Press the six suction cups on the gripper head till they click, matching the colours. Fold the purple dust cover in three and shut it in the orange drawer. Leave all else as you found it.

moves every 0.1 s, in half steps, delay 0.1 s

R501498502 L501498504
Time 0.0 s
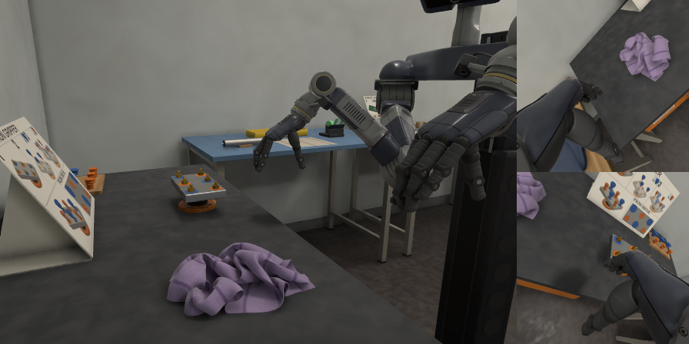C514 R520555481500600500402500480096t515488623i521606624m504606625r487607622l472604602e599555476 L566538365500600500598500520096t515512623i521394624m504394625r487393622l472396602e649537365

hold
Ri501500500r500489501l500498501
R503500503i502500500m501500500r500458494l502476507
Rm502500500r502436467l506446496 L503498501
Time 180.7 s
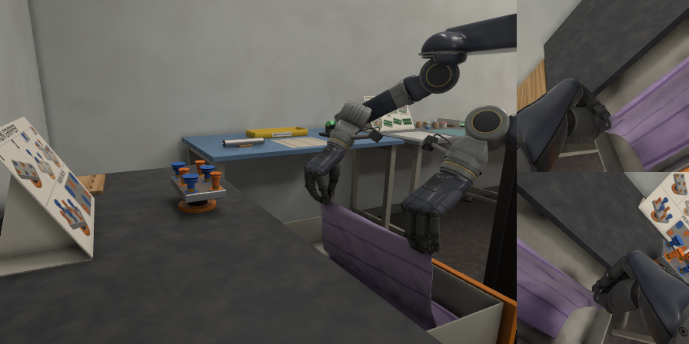C514 R546577471502600501414502450000t515536624i524546624m504546625r487547621l473549609e586534561 L580576405502600501595498531000t513462625i518448626m503448626r487453622l473452609e665527362

R463554486490500519500 L469554484493500522500e512534515
R462554484488500519500 L469554484495500521500
R462554482488500519500 L469554484494500519500
R464554483489500517500 L469552486494500519500
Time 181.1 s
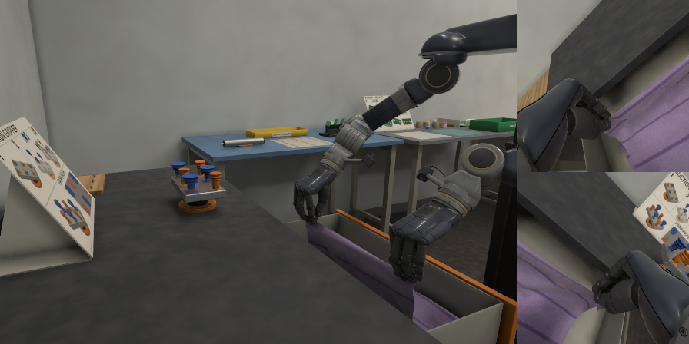C514 R537589467489599494414487450000t515536624i524546624m504546625r487547621l473549609e591543559 L572588401487599496594513530000t513462625i518448626m503448626r487453622l473452609e668535365

R472544487492500514500e517526483 L474542488495500517500
R483530494495500510500e510516488 L486530492498498511500
R501516502500500500500e498500494 L504518501501498497500
R519508510506502487500 L520508508503500486500
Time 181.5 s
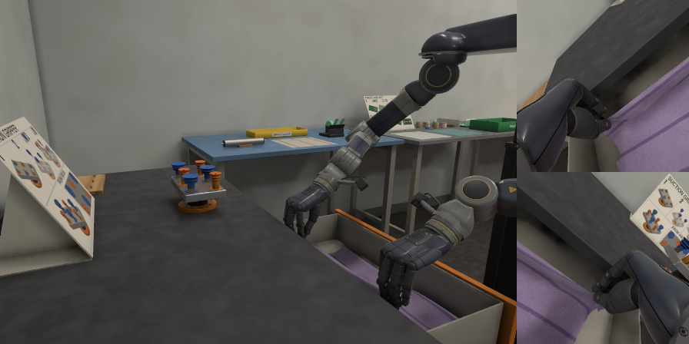C514 R531598464479597488416476451000t515536624i524546624m504546625r487547621l473549609e595548556 L566598399477597493592524530000t513462625i518448626m503448626r487453622l473452609e670543370

R531506514513502478500 L531506514506500476500
R540508517518500472500 L540508517510500469500e476468481
R543508518519500470500 L544508520511500466500e474466482
R543508518518500468500 L544508520511500466500e474472488
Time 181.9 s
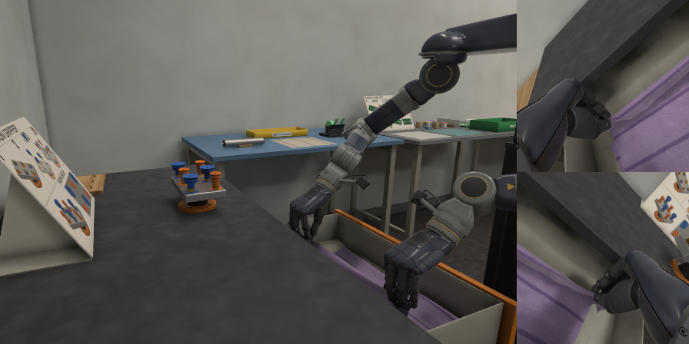C514 R537601467493600497414493450000t515536624i524546624m504546625r487547621l473549609e591544556 L572600402493600498595507531000t513462625i518448626m503448626r487453622l473452609e667539368

R544508520518500468500 L544508520511500466500e476478494
R545510520518500468500 L543510518511500466500e478482497
R544510520516500469500 L543510518511500466500e477486500
R543512518517498470500 L543512518511500466500
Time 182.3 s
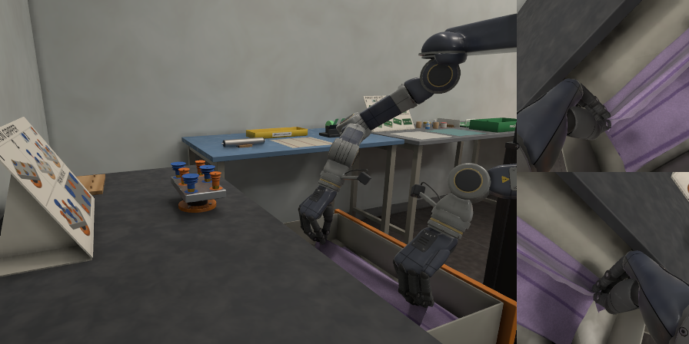C514 R548603472517598510415520451000t515536624i524546624m504546625r487547621l473549609e586540555 L583602406518598506593481530000t513462625i518448626m503448626r487453622l473452609e662534366

R533522516515500476500 L536524517509500471500
R525534510512500481500 L525534510507500478500
R513538506507500489500e496504482 L512538504
R503534501 L503532501
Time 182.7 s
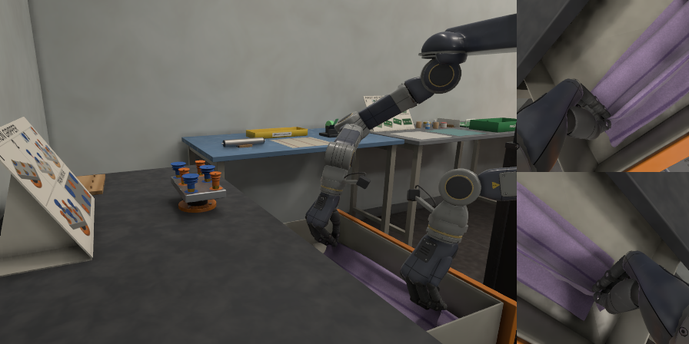C514 R556608475535591520421541454000t515537624i524546624m504546625r487547621l473549609e584540551 L591607410539591513587459528000t513462625i518448626m503448626r487453622l473452609e659534367

R498520501 L500518500
hold
L502500499
hold
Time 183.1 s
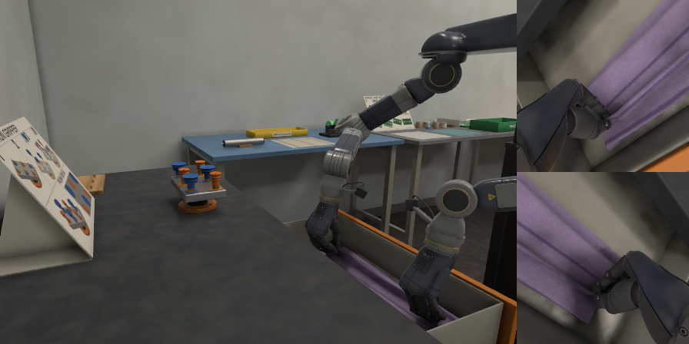C514 R556613475536591521421542455000t515537624i524546624m504546625r487547621l473549609e584540550 L591612410539591514586458528000t513462625i518448626m503448626r487453622l473452609e659536368

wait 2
Rt502520492i496492496m500498498r500503501l499502501 Lt504479492i501514495m501505497r500498500l499498500
Rt501507497i498502500m499508500r500509501l498507501 Lt503493497i502501499m501496499r500491501l498492501
Rt500492500i499517502m500516501r499519501l499518501 Lt502509500i503487500m501487500r499481501l498480501
Rt501486500i500518500m500518500r500520500l500519500 Lt502515499i502482499m500487499r499476501l500481501
Rt501483501i499522499m500515500 Lt501517500i502480498m500484500r500484500l501488499
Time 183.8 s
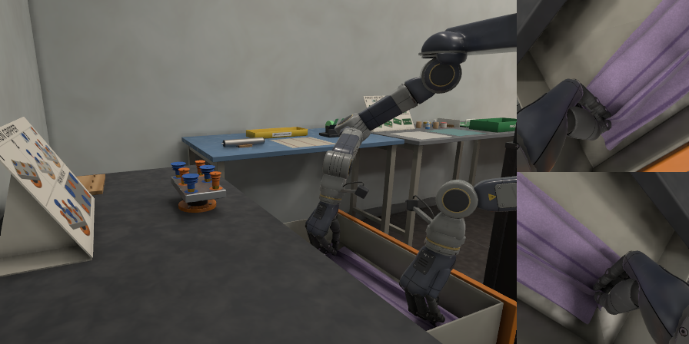C514 R556613475536591521421542455000t514538623i522552626m504554625r487555622l471556610e584540550 L591612410539591513586458528002t514462624i520446626m504444625r487444622l471443610e659536368

Rt500491500i499512499m500510500r501508499l501507499 Lt500510500i501489499m500491500r501493499l501493499
Rt500497500l501504499 Li500497500l501495499
Ri500500501
Lm500501500
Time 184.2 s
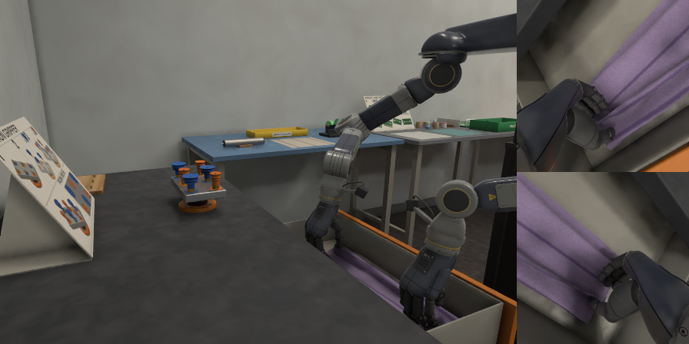C514 R555613475536591521421542455032t515523624i521571625m504569625r488570621l472571609e584540550 L591612410539591513586458528034t515477624i521429625m504429625r487429622l472429609e659536368

Lt500499500
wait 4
R503494501 L501494502
R503484501 L503484501
R502472499 L503470501
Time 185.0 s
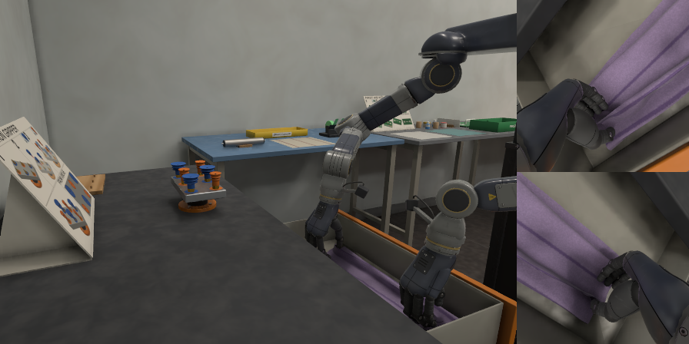C514 R556612475536591521421542455032t515523624i521570626m504570625r488571621l472573609e584540550 L591612410539591513586458528032t515477624i521430625m504430625r488429622l472427609e659536368

R502462499 L504458499e493478488
R501458502 L504456499
R501462502 L502460499
R502470499 L503468501
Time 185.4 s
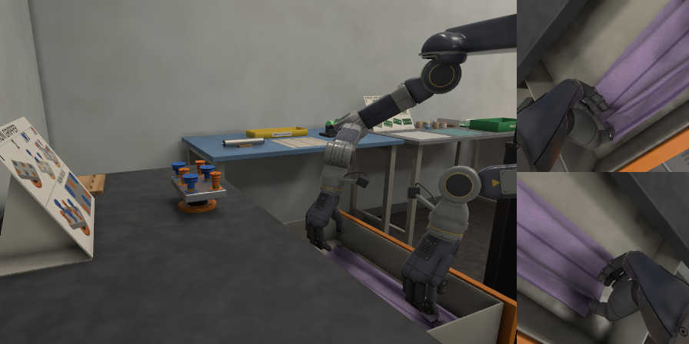C514 R556605475536591521421542455032t515523624i521570626m504570625r488571621l472573609e583538551 L591604410539591513587459528032t515477624i521430625m504430625r488429622l472427609e659532366

R502478499 L503478501
R500486500 L502486499
Re493490498
L503498501
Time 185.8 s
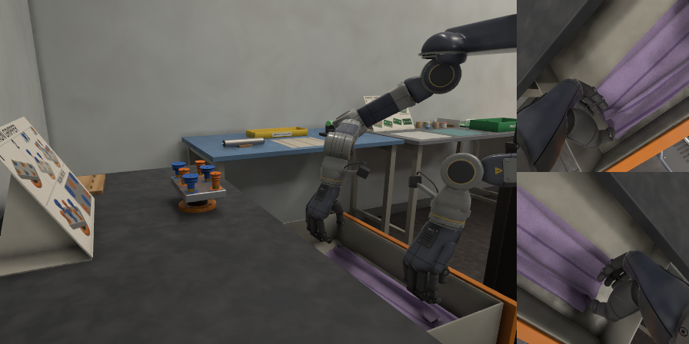C514 R555600475536591521421542455032t515523624i521570626m504570625r488571621l472573609e582537552 L591599410539591513586459528032t515477624i521430625m504430625r488429622l472427609e659530365

R503500501
hold
Re509516495
Re526542489
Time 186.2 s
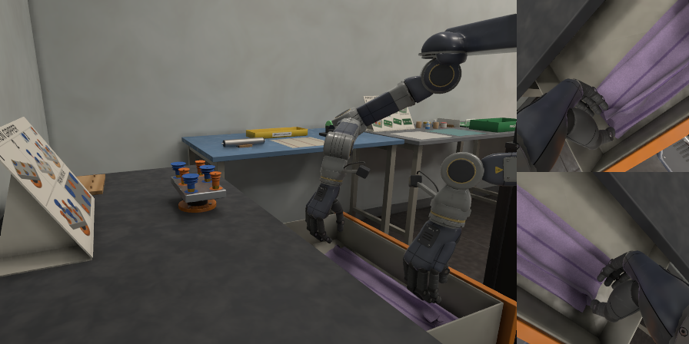C514 R556600475536591521421542455032t515523624i521570626m504570625r488571621l472573609e582536552 L591599410539591513586458528032t515477624i521430625m504430625r488429622l472427609e659530365

Re538556482
Re540558477
Re541556472
Re540552469
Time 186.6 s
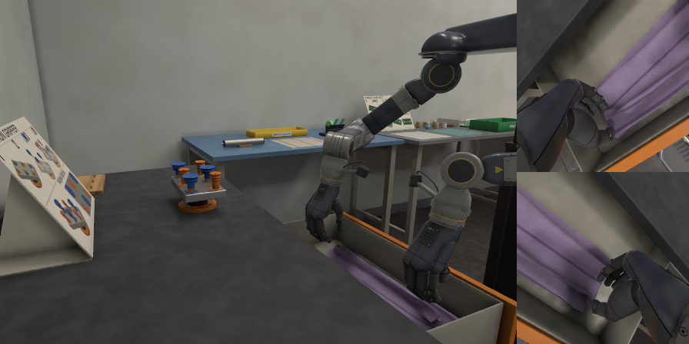C514 R555600475536591521421542455032t515523624i521570626m504570625r488571621l472573609e589546549 L591599410539591513586458528032t515477624i521430625m504430625r488429622l472427609e659530365

Re538544465
Re538540463
Re537536461
Re534532460
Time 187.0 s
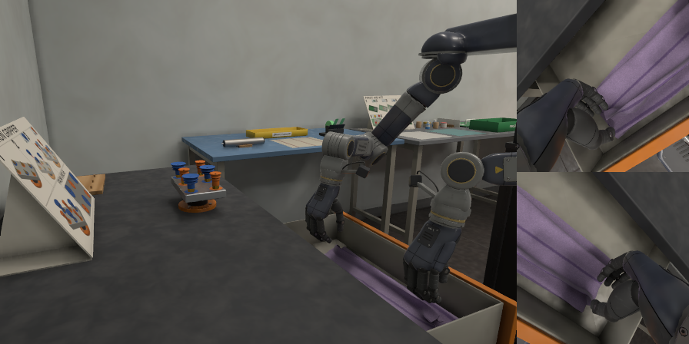C514 R555600475536591521421542455032t515523624i521570626m504570625r488571621l472573609e598557542 L591598410539591513586458528032t515477624i521430625m504430625r488429622l472427609e659530365

R502498499e532526461
Re531522461
Re527518463
Re525516463
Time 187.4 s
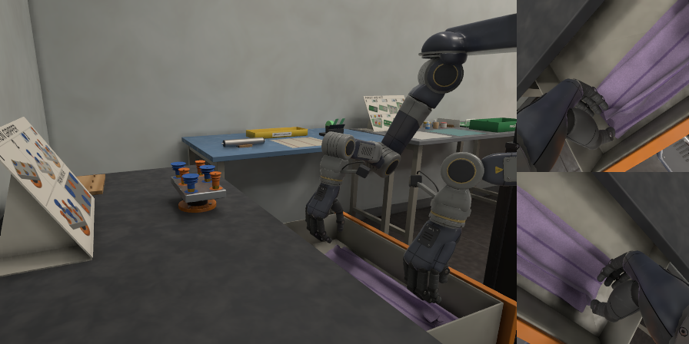C514 R555600475536591521421542455032t515523624i521570626m504570625r488571621l472573609e606563534 L591598410539591513586458528032t515477624i521430625m504430625r488429622l472427609e659530365

Re523514464
Re522512466
Re520508467
Re518506468
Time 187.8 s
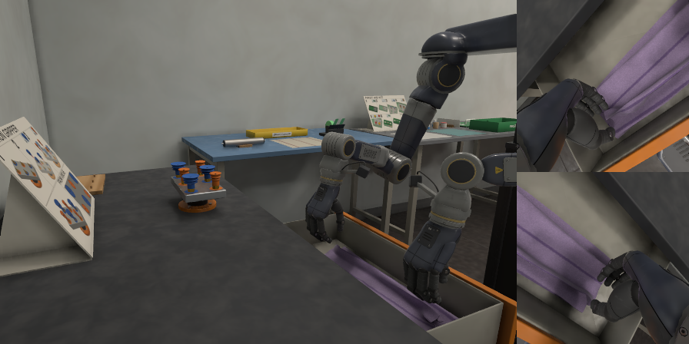C514 R556600475536591521421542455032t515523624i521570626m504570625r488571621l472573609e612566526 L591599410539591513586458528032t515477624i521430625m504430625r488429622l472427609e659530365

Re516506469
Re516504469
Re514502469
Re512502470
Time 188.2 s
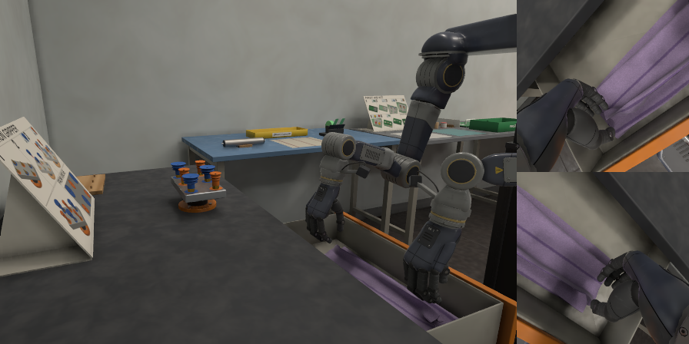C514 R556600475536591521422542455032t515523624i521570626m504570625r488571621l472573609e616568519 L591599410539591513586458528032t515477624i521430625m504430625r488429622l472427609e659530365

R503496503499498503500e516502479 L503496501
R505488502495496508500e519504495 L503488501
R506476504489494517500 L503478501
R508466505483490523500 L503468501
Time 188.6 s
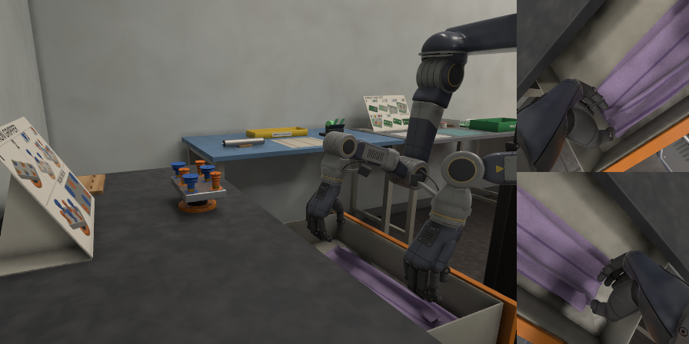C514 R556599475534592520421539453032t515523624i521570626m504570625r488571621l472573609e620569516 L592598409539591513586458528032t515477624i521430625m504430625r488429622l472427609e659530365

R511462507480488526500 L502464499
R512464509481488528500 L501462497
R517468511481486528500 L501462497
R523470515480484526500 L501464496499502503500e501482491
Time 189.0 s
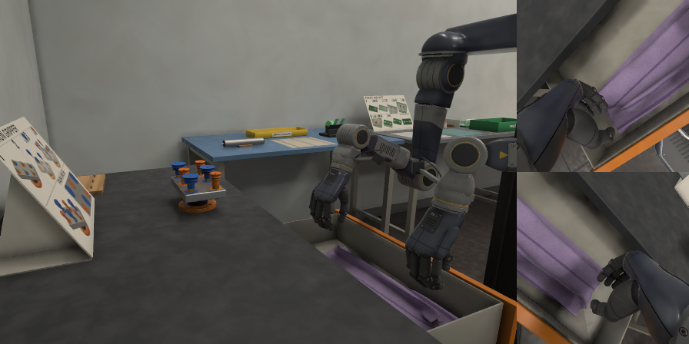C514 R557592476514599509420516442032t515523624i521570626m504570625r488571621l472573609e630571521 L592590409539591513587459528032t515477624i521430625m504430625r488429622l472427609e659527363

R533476526480482522500 L502464493496502512500e512480487
R552484543479478518500 L503462490493502522500
R565492555480474516500 L505462490491504529500
R571496559480472516500 L504464488490506531500
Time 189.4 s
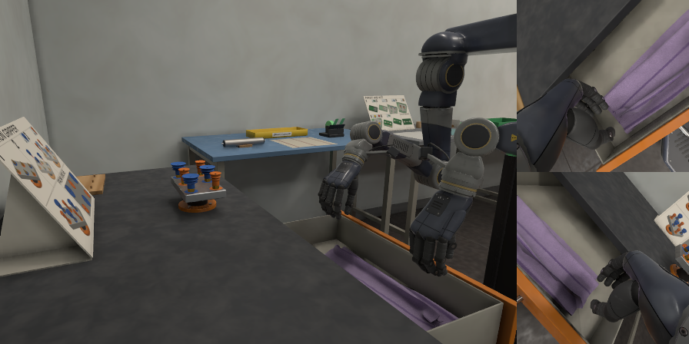C514 R564587481496600494428493431032t515523624i521570626m504570625r488571621l472573609e648571527 L591582407531594510590467528032t515477624i521430625m504430625r488429622l472427609e662523361

R573500561480472516500 L502466487491506533500
R571502561482472515500 L501466485491504533500
R567512556481472513500 L502468487492504531500
R558526549480476514500 L502470489492504526500e544500497
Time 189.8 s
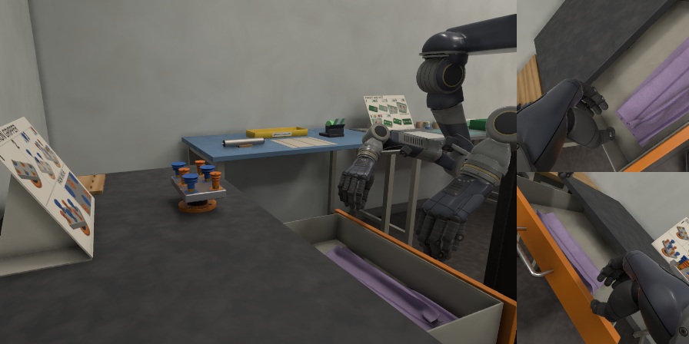C514 R579586494487597478446474420032t515523624i521570626m504570625r488571621l472573609e670565529 L591575404507600502596492526032t515477624i521430625m504430625r488429622l472427609e673524359

R542550538478482515500 L501478491492502520500e533498497
R523582523475494513500 L501490496495502510500
R498594507477504513500
R469578490481510511500
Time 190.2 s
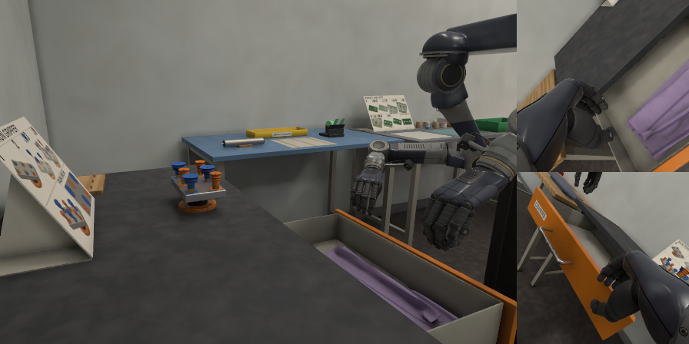C514 R588597501480589460459455420032t515523624i521570626m504570625r488571621l472573609e679561526 L590570401492600498597508524032t515477624i521430625m504430625r488429622l472427609e681524358

R447550477484514510500
R431524470489518510500
R424508466492518507500l498502500
R422502467494518506500r499502501
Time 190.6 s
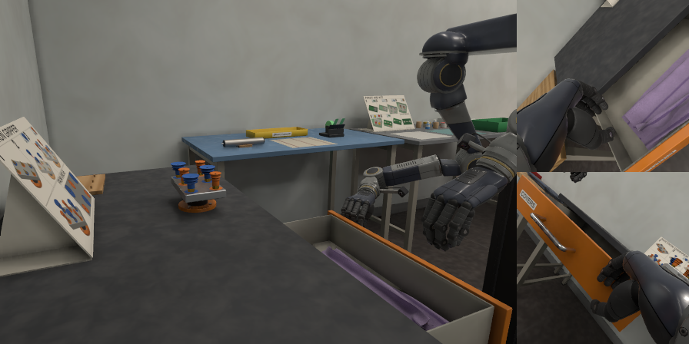C514 R577609497468581452456442431032t515523624i521570626m504570625r488569621l474572609e673564525 L590570401492600497597508524032t515477624i521430625m504430625r488429622l472427609e681524358

R424502466492518507500 L501498502
R426500467492518507500r498503501l499501501
R424500468492518507500
R424500468492518507500l501499500
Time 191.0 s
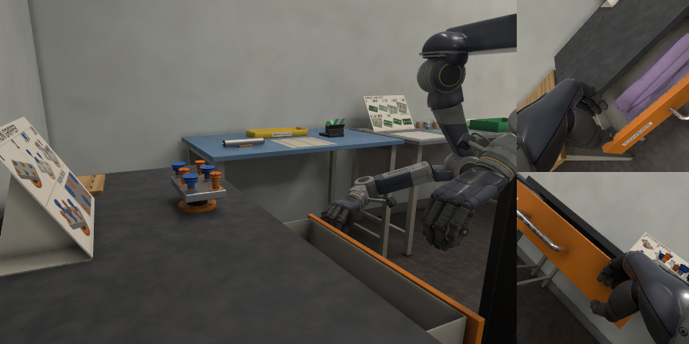C514 R560609489458577452451436441032t515523624i521570626m504570625r488569621l472574609e665567524 L590570401492600498597508524032t515477624i521430625m504430625r488429622l472427609e681524358

R426502467492518507500r499504501
R426502467492518507500
R431502470492516507500r499504501
R441500473492514507500
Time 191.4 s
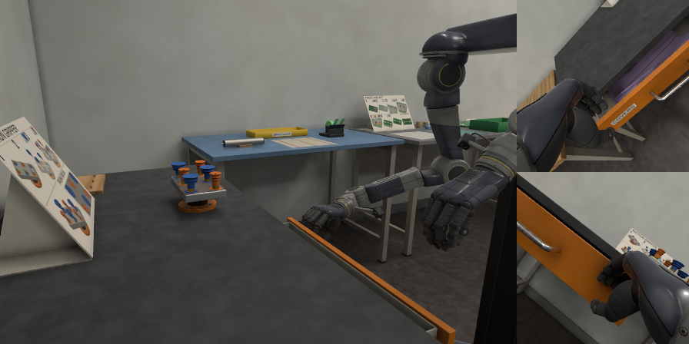C514 R543609481447571454447430452032t515523624i521570626m504570625r487570622l473573609e655570525 L590570401492600498597508524032t515477624i521430625m504430625r488429622l472427609e681524358

R454502478494512506500
R465502485498510505500r500503500
R472500489497508503500
R477500489497506503500m500501501
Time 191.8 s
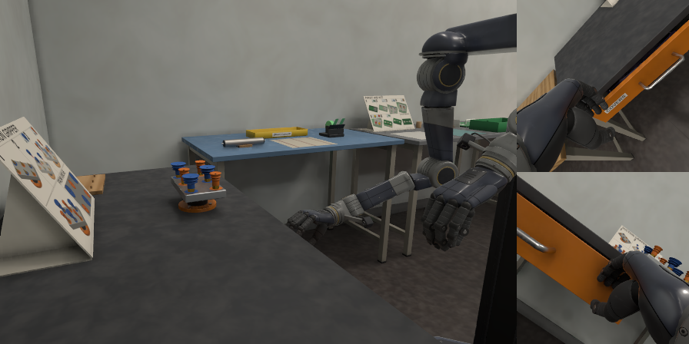C514 R532610476440567456446426460032t515523624i521570626m504570625r487571622l473573609e646571525 L590570401492600498597508524032t515477624i521430625m504430625r488429622l472427609e681524358

R480500492499504503500
R485500495499502503500m500502501
R492498496
R497498499r500501500
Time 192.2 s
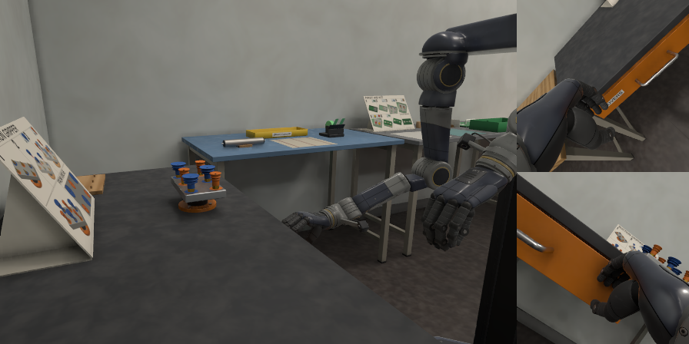C514 R527610474437565457447424463032t515523624i521570626m504570625r487572622l473573609e642572525 L590570401492600498597508524032t515477624i521430625m504430625r488429622l472427609e681524358

hold
Rm499502500
Rr501500500
Rm499503500
R496498499
R493498498r500499500
R493500498
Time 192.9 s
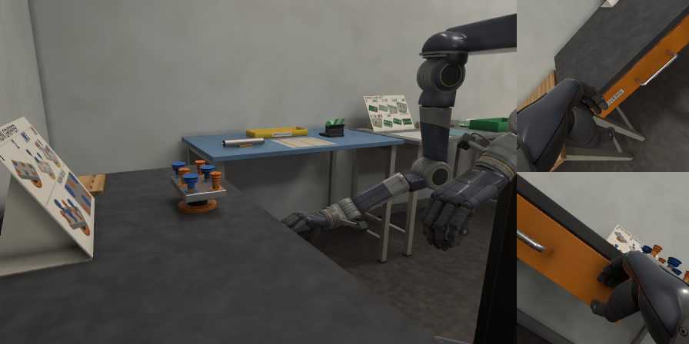C514 R527610474437565457447424463032t515523624i521570626m504569625r488572621l473573609e641572525 L590570401492600498597508524032t515477624i521430625m504430625r488429622l472427609e681524358

R495500498m500504501
R495500498
R493498498
R493498498
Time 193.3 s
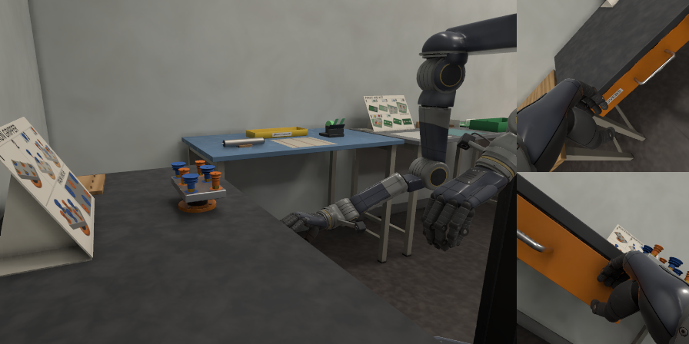C514 R525610473437564457447424464032t515523624i521570626m504570625r488571621l473573609e640572525 L590570401492600498597508524032t515477624i521430625m504430625r488429622l472427609e681524358

R495498498m500504501
R495500498
R492500496
R492498496
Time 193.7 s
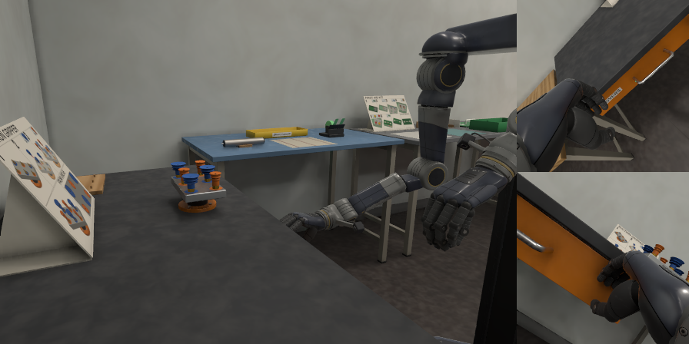C514 R524610473437565457447424464032t515523624i521570626m504570625r488571621l473573609e638572525 L590570401492600498597508524032t515477624i521430625m504430625r488429622l472427609e681524358

R492500496
R492500496m500505502
R500500500500500500500m500507502
hold
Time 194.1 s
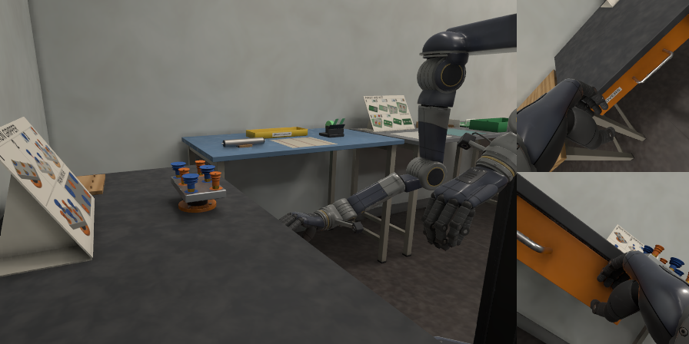C514 R523610473436564457447423464031t515523624i521570626m504568624r488570621l473573609e637572525 L590570402492600497597508524032t515477624i521430625m504430625r488429622l472427609e681524358

hold
Rm499507502
hold
hold
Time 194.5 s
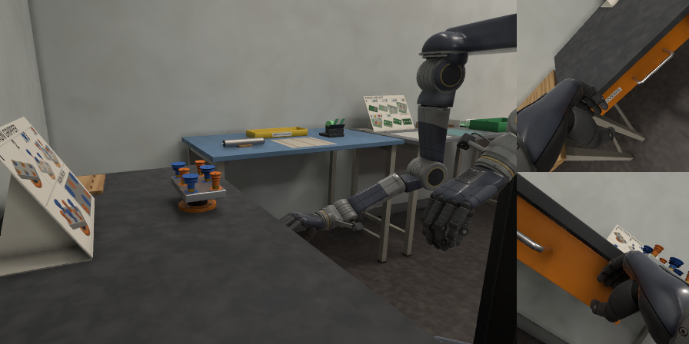C514 R524610473436564457447423464032t515523624i521570626m504569625r488571621l473573609e638572525 L590570402492600498597508524032t515477624i521430625m504430625r488429622l472427609e681524358

R515498505m500507501
R535496515
R558494526501500497500m500501500
R573486531m500496499
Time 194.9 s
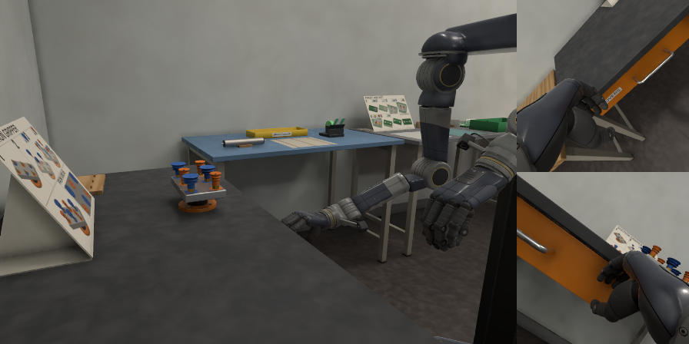C514 R528609475436564457447423464035t515523624i521570626m504576627r488571621l473573609e642572525 L590570401493600498597508524032t515477624i521430625m504430625r488429622l472427609e681524358

R576474532504496492500m500495499
R569466532510490486500m500496499
R557466528511490483500
R544468522509492484500
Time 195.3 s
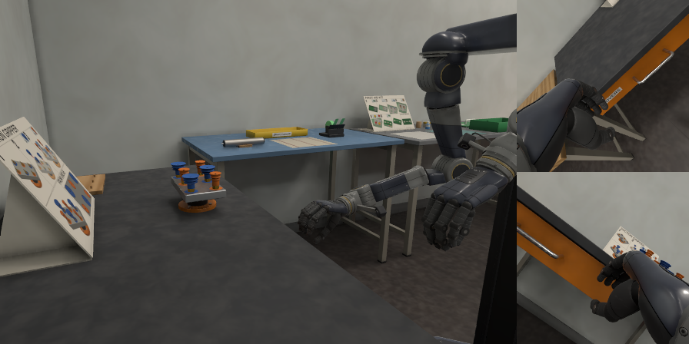C514 R544604482443571458444429457033t515523624i521570626m504571626r488571621l473573609e659569526 L590570401492600498597508524032t515477624i521430625m504430625r488429622l472427609e681524358

R531474516509494488500
R523482511505494492500
R513490506
hold
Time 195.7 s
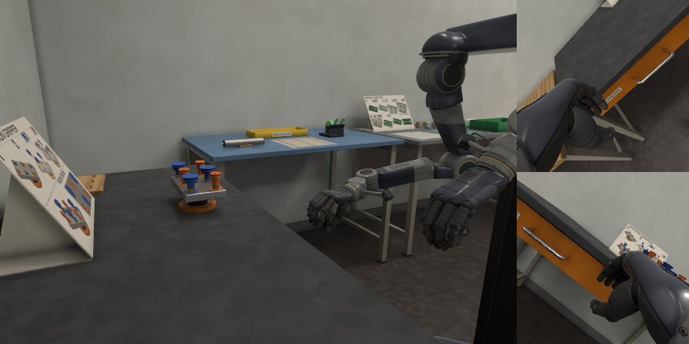C514 R551599485451577460440436451033t515523624i521570626m504571626r488571621l473573609e665567528 L590570401492600498597508524032t515477624i521430625m504430625r488429622l472427609e681524358

hold
R501500502
hold
hold
R501500504
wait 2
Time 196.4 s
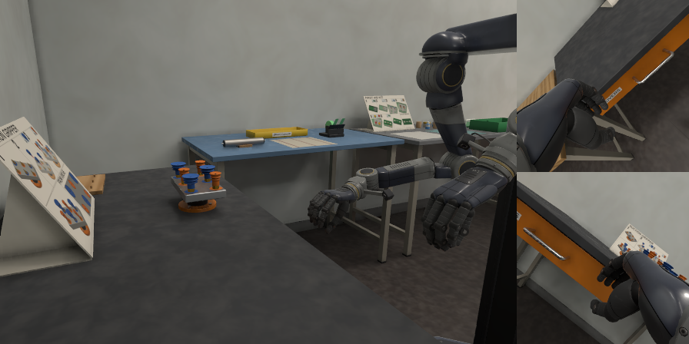C514 R551599485451577459440436451033t515523624i521570626m504571626r488571621l473573609e665567528 L590570401492600498597508524032t515477624i521430625m504430625r488429622l472427609e681524358

hold
hold
hold
hold
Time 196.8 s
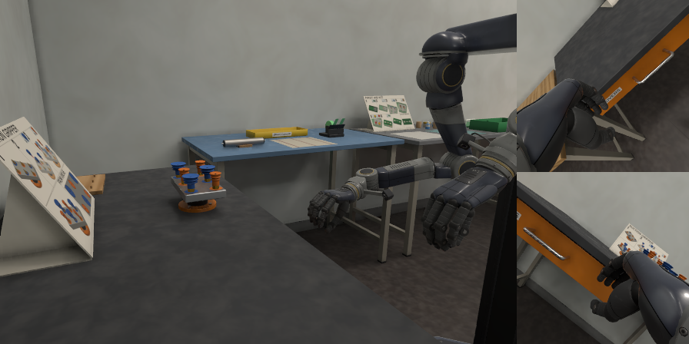C514 R551599485451577459440436451033t515523624i521570626m504571626r488571621l473573609e665567528 L590570401492600498597508524032t515477624i521430625m504430625r488429622l472427609e681524358

hold
hold
hold
hold
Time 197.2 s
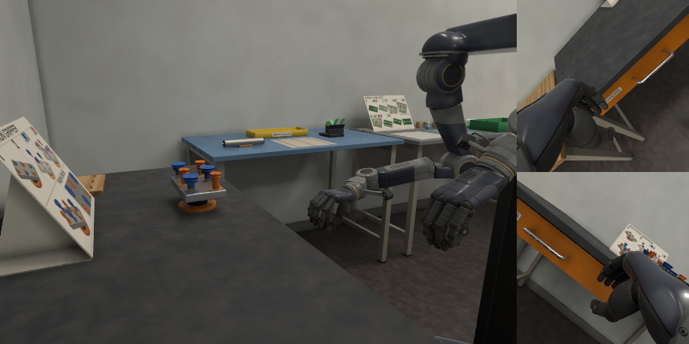C514 R551599485451577459440436451033t515523624i521570626m504571626r488571621l473573609e665567528 L590570401492600498597508524032t515477624i521430625m504430625r488429622l472427609e681524358

done
